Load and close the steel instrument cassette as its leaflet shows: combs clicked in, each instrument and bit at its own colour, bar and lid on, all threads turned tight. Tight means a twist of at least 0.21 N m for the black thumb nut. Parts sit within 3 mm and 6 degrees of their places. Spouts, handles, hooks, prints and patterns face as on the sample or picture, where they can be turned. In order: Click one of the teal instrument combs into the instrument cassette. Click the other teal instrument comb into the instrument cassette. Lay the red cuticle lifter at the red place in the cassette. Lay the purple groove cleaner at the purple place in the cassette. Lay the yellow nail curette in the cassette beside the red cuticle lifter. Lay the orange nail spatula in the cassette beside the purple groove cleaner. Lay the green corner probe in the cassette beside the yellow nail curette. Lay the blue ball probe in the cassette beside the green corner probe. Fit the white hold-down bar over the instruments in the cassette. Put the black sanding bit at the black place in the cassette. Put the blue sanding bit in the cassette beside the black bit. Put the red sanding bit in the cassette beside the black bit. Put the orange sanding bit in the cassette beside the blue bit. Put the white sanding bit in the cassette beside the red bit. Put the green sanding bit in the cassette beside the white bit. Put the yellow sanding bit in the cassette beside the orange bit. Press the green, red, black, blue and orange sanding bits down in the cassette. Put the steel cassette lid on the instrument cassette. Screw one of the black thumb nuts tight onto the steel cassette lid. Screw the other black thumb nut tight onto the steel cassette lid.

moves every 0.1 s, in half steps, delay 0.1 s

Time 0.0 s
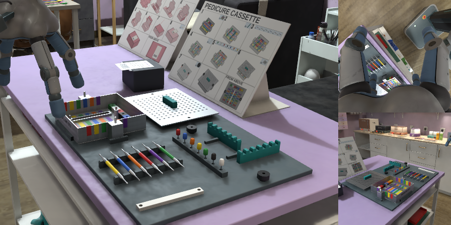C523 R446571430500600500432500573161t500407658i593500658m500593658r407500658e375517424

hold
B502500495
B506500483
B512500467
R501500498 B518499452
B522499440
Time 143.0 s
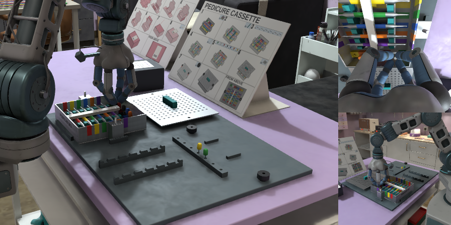C523 R467623560502600501524499597014t500483657i516500657m500516657r484500657e443528498

R503478499
R506472494
R512470484t500499500i501500500m500502500r498500500
R529476466i502500500m500501500
R548486447i502500501r498500501
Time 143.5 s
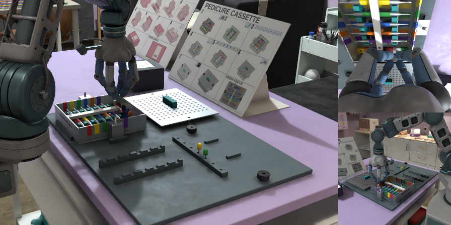C523 R470617557502600501524499597017t500483657i517500657m500519657r483500657e443526494

R563494430t500499501
R572498419
R575498414
R575500414
R575500417
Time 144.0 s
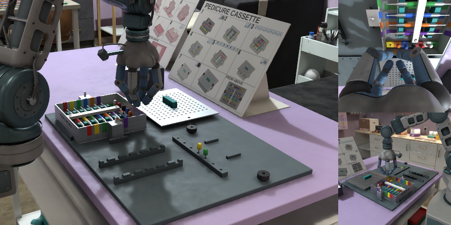C523 R489616536501600501524499597018t500482658i518500658m500519657r482500658e447524482

R576500415
R576500415499500502500
R576500415e527514467
R575500417e528518468
R574500416498500499500
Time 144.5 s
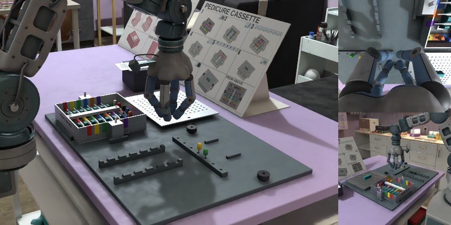C523 R509616514500600501524499597018t500482658i518500658m500519657r482500658e454527473

R572500419
R569502425
R558504434
R545508448
R533510464
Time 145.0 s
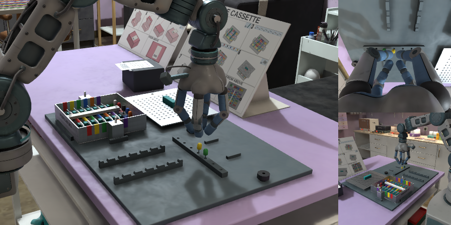C523 R525617495500600500524500597018t500482658i518500658m500519657r482500658e462531468

R522510476
R513508487
R506508494
R504504498500500500500
hold
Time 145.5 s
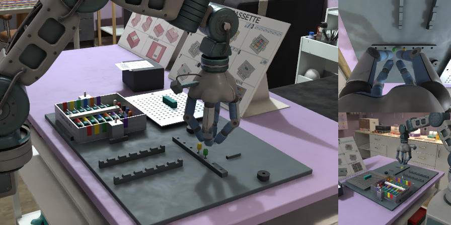C523 R529619491500600500524500597018t500482658i518500658m500519657r482500658e464532467

hold
hold
R495504497503500499500
R491510492508500498500
R485518486512500496500
R484524488515500495500
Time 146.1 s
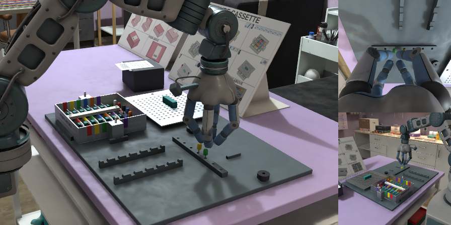C523 R528620490501600504524496597018t500482658i518500658m500519657r482500658e462531463

R490524494
R497520498
R499514502
R500508500
R500504500
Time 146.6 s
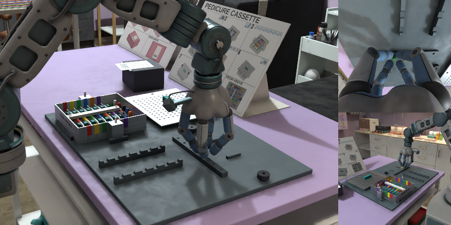C523 R526625489503600509524490597018t500482658i518500658m500519657r482500658e462532461

hold
hold
Rt500506500i495500500m500495500r505500500
hold
Rt500506500i495500500m500495500r506500500
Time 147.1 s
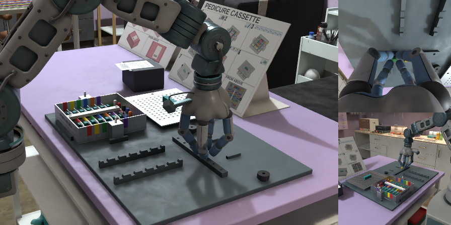C523 R526626489503600509524490597011t500486658i515500658m500516658r485500658e462532461

Rt500506500i495500500m500495500r506500500
Rt500502499i499500499m500499499r502500499
Rt500506496i491500495m500491495r509500495
Rt500512492i482500489m500482489r518500489
Rt500515491i477500486m500477486r523500486
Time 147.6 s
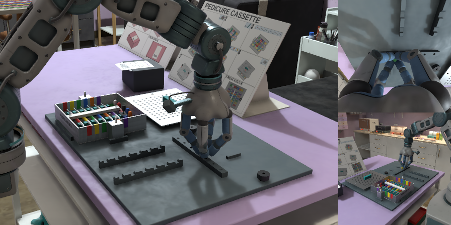C523 R526626489503600509524490597005t500489657i512500657m500513657r488500657e462532461

Rr522500486
Ri479500487
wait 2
R500488500
R498476499
R496454502
R492438509
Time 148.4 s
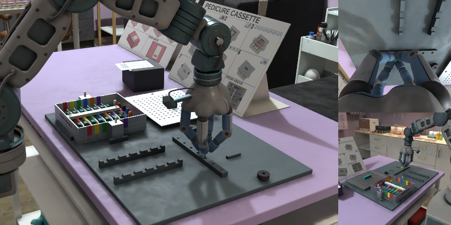C523 R526621489503600509524490597005t500489657i512500657m500513657r488500657e460530461

R475436529502500501500
R458444550501500503500
R444462569501500503500e467486515
R436480580501500503500
R431492584501500505500
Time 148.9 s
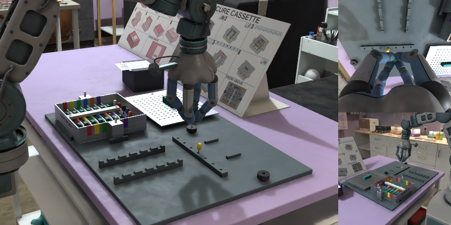C523 R514608503502599510524490596005t500489657i512500657m500513657r488500657e452525464

R431496587
R431500587502498504500
R430500586502498504500
R429500583
R431502584500500504500
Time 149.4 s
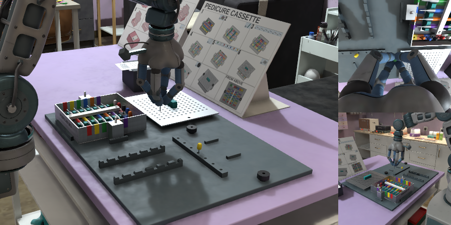C523 R495608526499599511524490597005t500489657i512500657m500513657r488500657e446522472

R431500587502500504500
R431500587502500504500
R431500584502500504500
R431502584
R436510580502500504500e499512544
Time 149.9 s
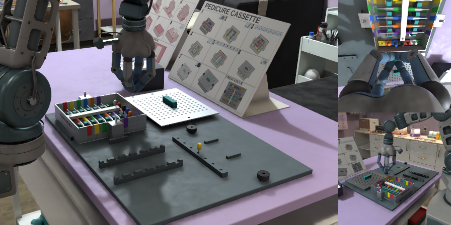C523 R477608549496599512524489596005t500489657i512500657m500513657r488500657e444522482

R441520574
R452530557501500503500
R464534544
R479532527
R490526513502500501500
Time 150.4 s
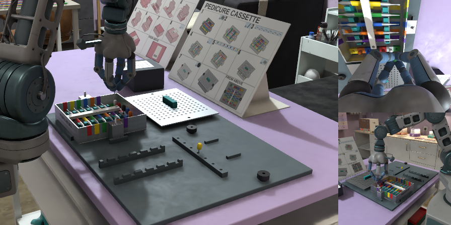C523 R465616563495599512525490596005t500489657i512500657m500513657r488500657e444525493

R497518505
R499512502
R500506500
hold
hold
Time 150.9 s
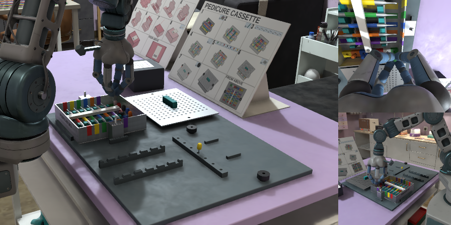C523 R465619564494599513525489596005t500489657i512500657m500513657r488500657e444526494

R500508500t500512493i481501488m500480488r520501487
R499516502t500510495i484501491m500483491r517501490
R499518502t500508495i486501492m500485492r515501491
R499514502t500507496i488501493m500487493r513501492
R499512502t500507497i489501494m500488494r512501493
R499510502t500505498i492501496m500491496r509501496
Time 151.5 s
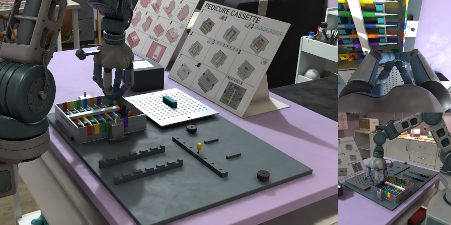C523 R465622564494599513525489596006t500489657i512500657m500513657r488500657e445527495

Rt500502499i497500499m500497499r503500499
Rt500499500i501500500m500501500r499500500
Rt500497500i503500500m500503500r497500500
Rt500496499i504500499m500504499r496500499
Rr497500500
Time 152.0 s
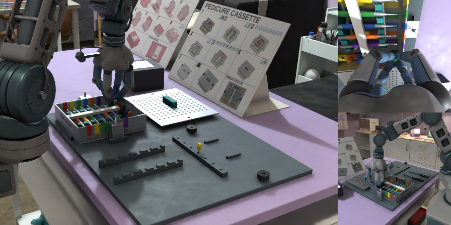C523 R465623564494599512525489596010t500486658i515500657m500515657r486500657e445527496

Rm500503500r497500500
Rm500503501r496500501
Ri502500501m500504501
hold
Ri503500502m500504502r495500502
Rm500504502
Rm500505502
Rm500505502r494500502
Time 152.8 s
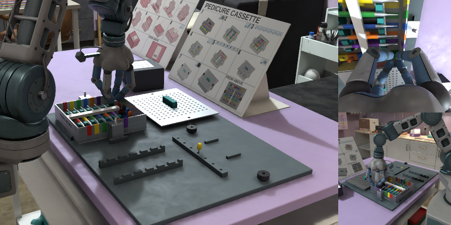C523 R465623564494599512525489596014t500484657i516500657m500517656r485500656e445527496

R502496501i503500501r494500502
R502486501r494500503
R504476498i503500501m500505502
R508470491i501500500m500503501
R521474477498500499500t500499501m500498500
R535482461r501500499
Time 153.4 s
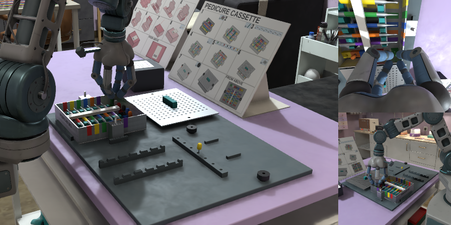C523 R467617562495599512524489596019t500483657i519500657m500521658r479500659e444525492

R553490443496500500500t500499501r502500499
R565494427496500500500t500499500r502500499
R573498420495500497500
R574498419495500497500
R573500418494500499500
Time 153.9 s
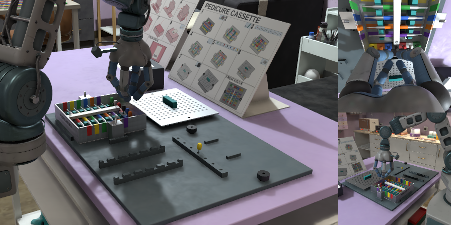C523 R482616545496599509524492597018t500482657i518500657m500519658r481500658e447524483

R575500417495500497500
R575500417495500497500e519510469
R574500419495500497500e520512470
R574500419495500497500e523512474
R574500419495500497500
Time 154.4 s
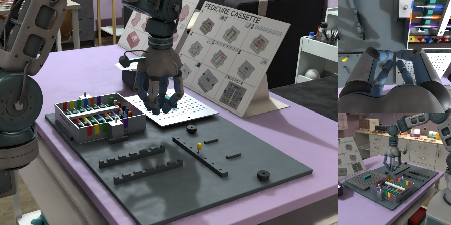C523 R502616523498600505524496597018t500482657i518500657m500519658r481500658e453526475

R571500421495500497500
R569502425495500497500
R561504434
R550506444497500498500
R537508457497500498500
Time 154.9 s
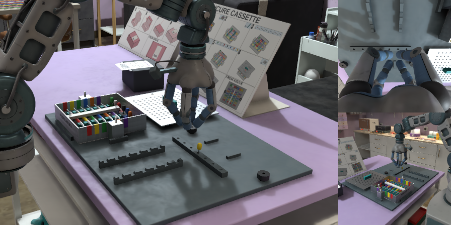C523 R519616504499600502524499597018t500482657i518500657m500518658r481500658e460529470

R525510473
R516510484
R510508492
R505504496498502499500
hold
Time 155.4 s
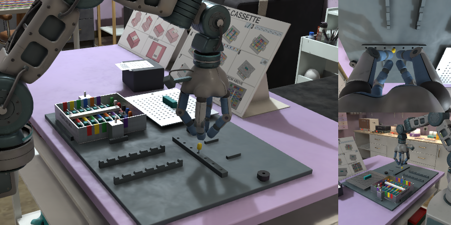C523 R525619498500600500524500597018t500482657i518500657m500518658r481500658e463531470

hold
R494510494501500505500
R492520490504500509500
R492528490504500509500
R493530496503500507500
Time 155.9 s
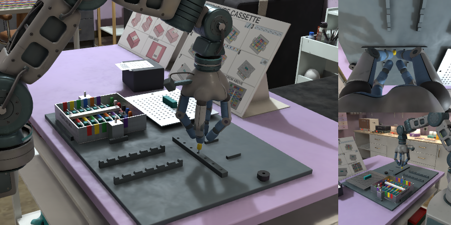C523 R524622496495600502524500597018t500482657i518500657m500518658r481500658e465532469

R497524498
R498514499
R500506500
hold
hold
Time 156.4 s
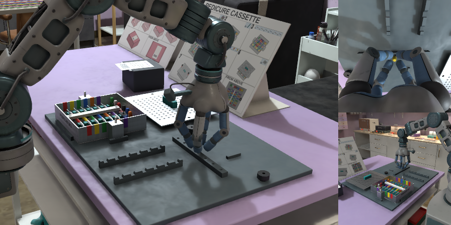C523 R523626496494600502524499597018t500482657i518500657m500518658r481500658e466533469

Rt500505500i495500500m500494500r506500500
hold
Rt500505500i495500500m500494500r506500500
Rt500505500i495500500m500494500r506500500
Rt500500499i495500500m500499499r501500499
Rt500504498i495500497m500493496r507500496
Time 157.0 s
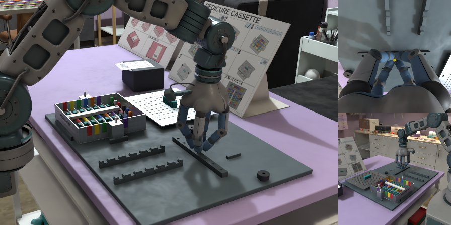C523 R523626496494600502524499597008t500487658i513500658m500513659r487500659e466533469

Rt500509495i487500492m500484491r515500491
Rt500511494i485500490m500482490r518500490
hold
Rm500484491
hold
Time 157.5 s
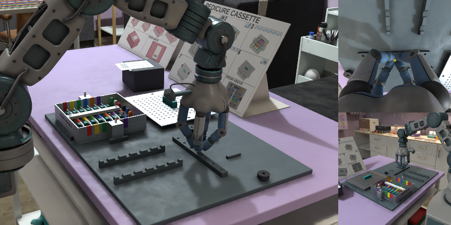C523 R523626496494600502524499597005t500488657i512500657m500512658r488500657e466533469

hold
R500490500
R500476500
R494456506
R485442514498500499500
R467432532497498498500
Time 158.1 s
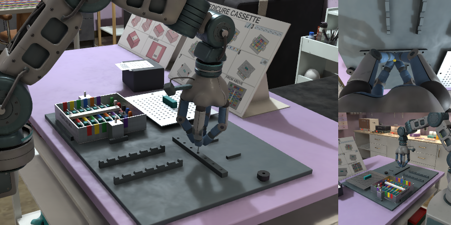C523 R522619497494600502525499597005t500488657i512500657m500512658r488500657e463530469

R451432547496498495500t500510495i485500491m500482490r517500490
R438446561494500494500t500512494i483500490m500480489r520500489e447476515
R428466569492500493500t500513493i480500488m500478487r522500487e451484520
R424484573492500493500t500514492i479500487m500477486r523500486e455484524
R422496575492500493500
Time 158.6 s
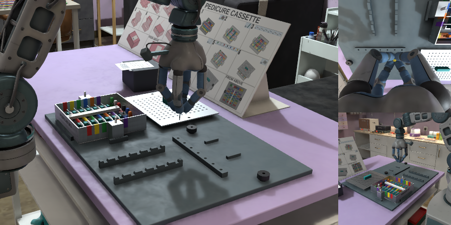C523 R507606511500600497524503597005t500488657i512500657m500512658r488500657e449524473

R422504575492500493500r522500486
R424510573492500493500
R428520569494500494500
R438532561494500494500
R453540547496500495500
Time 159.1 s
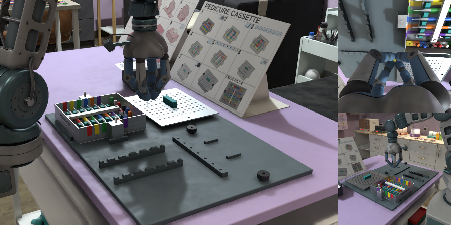C523 R488609530506599491524507597005t500488657i512500657m500512658r488500657e443522482

R467540532497500498500
R480534518498500499500
R488528512
R495518504
R499510502
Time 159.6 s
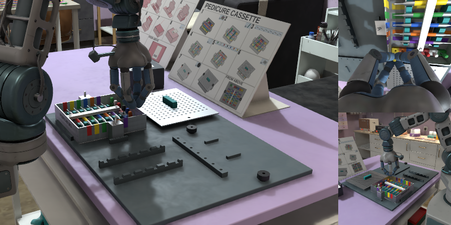C523 R481618536509599489525509596005t500488657i512500657m500512658r488500657e443524488

R500504500
R500502500
hold
hold
hold
R501506498t500511494i483500490m500481488r519500489
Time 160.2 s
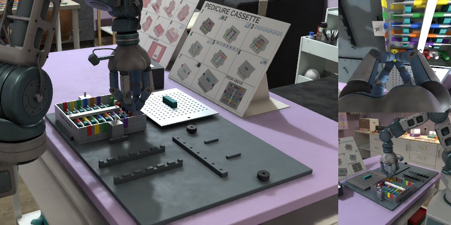C523 R481619536508599489525509597005t500488657i512500657m500512658r488500657e443524488

R501514498t500509496i486500492m500483490r516500491
R503518499t500508496i487500493m500485491r514500492
R503516499t500507497i489500494m500487493r513500493
R501512498i490500494m499488493r512500493
R501508498t500505497i492500496m500491495r509500495
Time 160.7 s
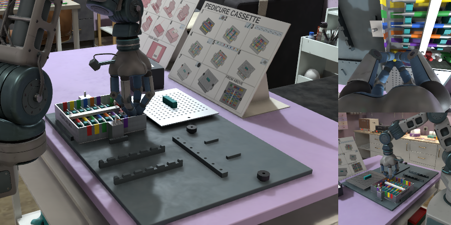C523 R482623536508599489525509597006t500487657i512500657m500512658r488500657e444525489

Rt500502499i497500499m500497499r503500499
R500502500t500499500i501500500m500501500r499500500
Rt500497500i503500500m500503500r497500500
Rt500496500i504500500m500504500r496500500
hold
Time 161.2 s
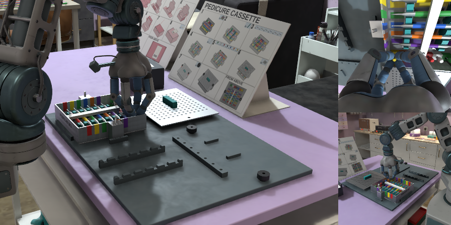C523 R482623536508599489525509597010t500485657i515500657m500513657r485500658e444525489

Rt500498500i501500500r498500500
Rm500504501
Rt500498500m500505501r498500500
hold
Rm500506502
Rt500498501
Rm500506503
Rm500507503r498500501
R502496501t500497502i501500500m500508503r497500501
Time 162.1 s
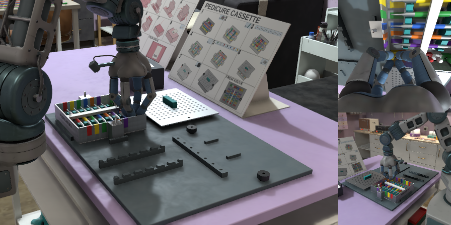C523 R481623536508599489524509597013t500483657i517500657m500515656r483500657e444525489

R500486500m500509503
R500470507t500497501
R500452516502500501500m500506502
R497448528504500505500t500501499m500503501
R495460536506500506500m500497499r501500500
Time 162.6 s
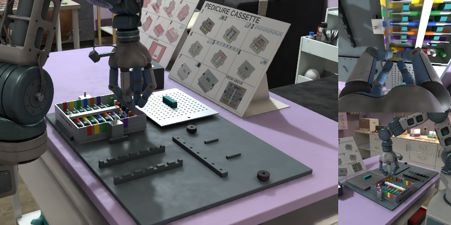C523 R481614539507599491524507597024t500480658i517500657m500523659r481500658e443523488

R497478536507500504500i501500500
R497490528505500503500
R497498528507500504500m500498499
R498502534508500507500
R497504536508500507500e513514513
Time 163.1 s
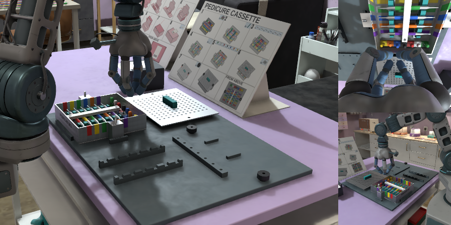C523 R480611548503600496524503597019t500481657i518500657m500519658r482500658e445524491

R497506533507500504500e510514511
R497506521
R497506512503498502500
R499506506
hold
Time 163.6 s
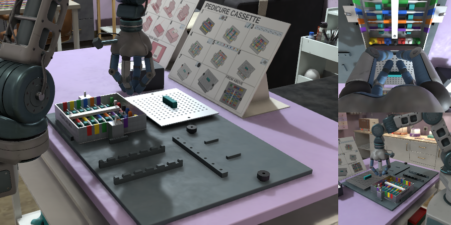C523 R479613554500600500524500597019t500481657i518500657m500519658r482500658e446526493

hold
hold
R490502505496502500500
R477504512490502501500
R455508524483500506500
R441512532475500506500
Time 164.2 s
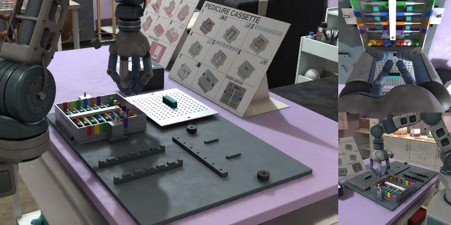C523 R476614555499600495524505597019t500481657i518500657m500519658r482500658e446527498

R438514533475500506500
R445514530478500505500
R465518516485500505500
R483522509492500502500
R493520503
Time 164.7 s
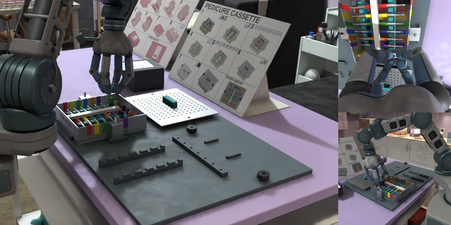C523 R463618562494597477524524594019t500481657i518500657m500519658r482500658e445531512

R500514500
hold
R503502499
R504500500
R504500500
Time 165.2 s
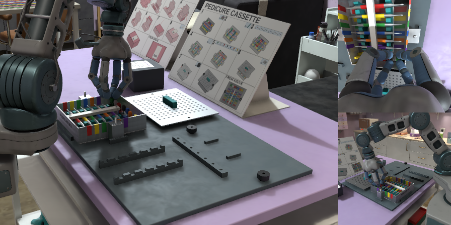C523 R463620562494597477524524594017t500481657i518500657m500518657r482500658e445532513

hold
hold
hold
R501498498m500502501
R501492498
R500488500m500501501
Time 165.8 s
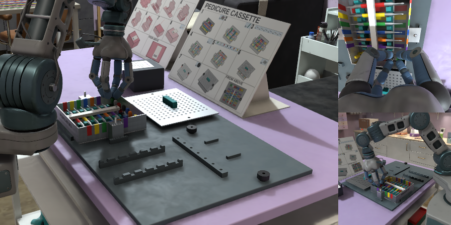C523 R463620562494597477524524594018t500481657i518500657m500519657r482500658e445532513

R500486500
R500486500m500499500
R500490500
R500492500
hold
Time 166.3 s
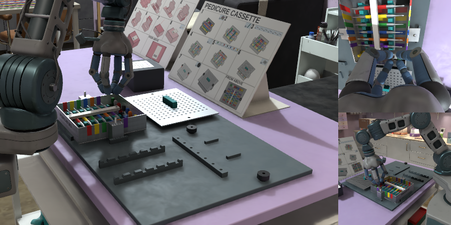C523 R463617562494597477524524594018t500481657i518500657m500519658r482500658e445531512

hold
hold
R504500493
R508500484
R516500470
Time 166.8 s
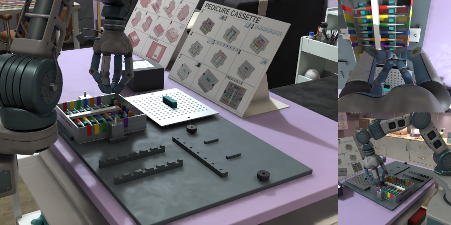C523 R464616560494597477524524594018t500481657i518500657m500519658r482500658e445530511

R521500461
R520504463
R516508470
R509512482
R504516493
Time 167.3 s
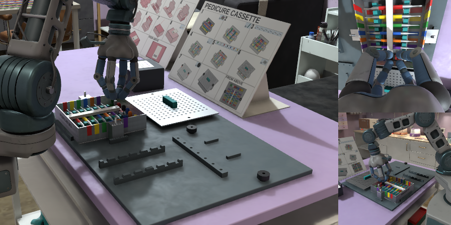C523 R469618552494597477524524594018t500481657i518500657m500519658r482500658e446529505

R501516498
R500510500
R500504500
R503502499m500501500
hold
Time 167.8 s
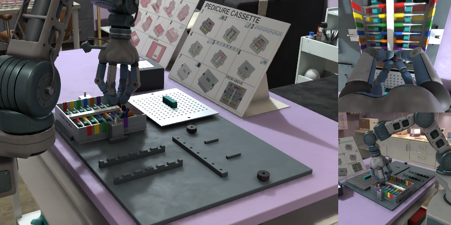C523 R469620552494597477524524594017t500481657i518500657m500517657r482500658e446529506

R505500499
hold
Rm500502500
hold
R500498500
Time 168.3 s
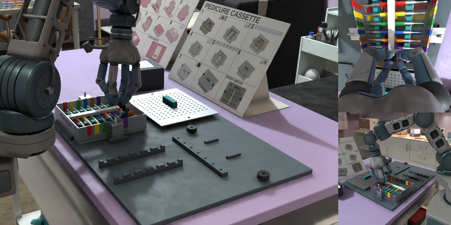C523 R469620551494597477524524594018t500481657i518500657m500518657r482500658e446530506

R500494500m500501501
R500488500
R500486500m500499500
R500486500m500499500
R500488500
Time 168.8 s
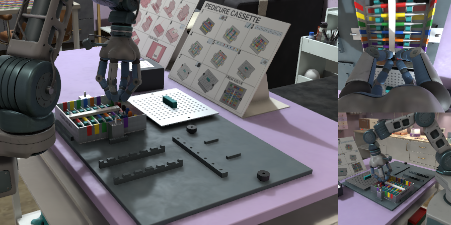C523 R470617552494597477524524594019t500481657i518500657m500519658r482500658e446529505

R500492500
hold
hold
hold
R500500500507500504500
R501500498515500509500
